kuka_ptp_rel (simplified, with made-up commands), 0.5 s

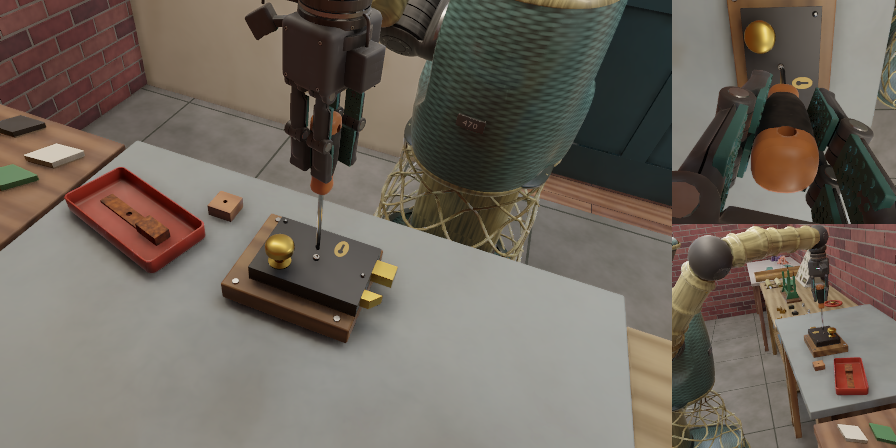R joints 138 25 59 90 -47 -86 -30, 729 -58 228, 0 0 -100, -99 16 0, 30. Torso joints 433. Camera 1107 143 540, -65 -30 -70, -49 87 8

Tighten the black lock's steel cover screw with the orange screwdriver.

PTP_REL {A1 -7.18, A2 2.75, A3 10.61, A4 -0.37, A5 -7.16, A6 -6.02, A7 -54.41}
GRIP(0.0)
SET_torso({t1 0.8})
